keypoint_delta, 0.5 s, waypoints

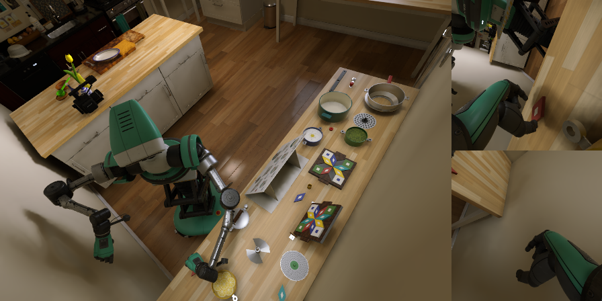R -740 1014 157, -42 89 -15, 34 0 -94, 28, tips 15 17 124, 15 77 125, 6 44 74, -10 40 66, -21 39 60. L -386 1220 121, -37 90 -24, 54 0 -84, 31, tips 15 -15 124, 15 -79 125, 6 -44 74, -10 -40 66, -22 -39 60. Base. Camera 1260, -16 82 55, 98 19 0

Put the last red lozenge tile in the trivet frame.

R500500500498500505501500496t500500500i500501500m500501500r500500500l500500500 L500505492495499503498499504t500500500i500500500m500500500r500500500l500500500 B500500500
